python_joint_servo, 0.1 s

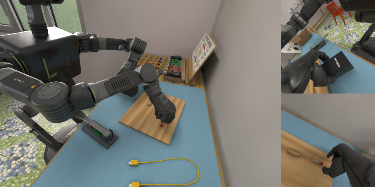R joints 97 3 -81 61 -131 82 -112, 671 17 59, 0 0 -100, 98 -18 0, 20, tips 15 22 125, 15 71 126, 6 43 74, -10 40 66, -21 39 60. L joints 84 52 -63 114 111 -78 -39, 405 136 83, 0 0 -100, 16 99 0, 51, tips 15 -11 125, 24 -78 126, 6 -78 126, -10 -43 56, -22 -42 51. Torso joints 185. Base. Camera 725 -391 495, -30 73 -61, 91 42 5
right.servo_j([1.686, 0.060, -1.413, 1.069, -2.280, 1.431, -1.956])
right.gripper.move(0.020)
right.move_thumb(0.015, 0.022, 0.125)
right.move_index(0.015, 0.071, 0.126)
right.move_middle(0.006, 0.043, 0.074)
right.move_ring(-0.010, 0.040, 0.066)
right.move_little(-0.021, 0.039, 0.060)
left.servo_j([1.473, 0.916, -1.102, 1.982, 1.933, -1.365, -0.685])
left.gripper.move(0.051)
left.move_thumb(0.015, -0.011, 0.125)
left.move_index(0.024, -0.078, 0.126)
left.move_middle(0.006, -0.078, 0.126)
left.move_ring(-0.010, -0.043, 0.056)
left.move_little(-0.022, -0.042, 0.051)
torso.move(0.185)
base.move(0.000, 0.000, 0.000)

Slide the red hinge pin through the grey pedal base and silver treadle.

right.servo_j([1.654, 0.063, -1.434, 1.071, -2.301, 1.400, -1.936])
right.gripper.move(0.013)
right.move_thumb(0.015, 0.028, 0.125)
right.move_index(0.015, 0.065, 0.125)
right.move_middle(0.006, 0.044, 0.075)
right.move_ring(-0.010, 0.040, 0.067)
right.move_little(-0.021, 0.039, 0.059)
left.gripper.move(0.037)
left.move_thumb(0.018, -0.055, 0.112)
left.move_index(0.022, -0.054, 0.120)
left.move_middle(0.005, -0.055, 0.119)
left.move_ring(-0.010, -0.044, 0.056)
left.move_little(-0.021, -0.042, 0.051)
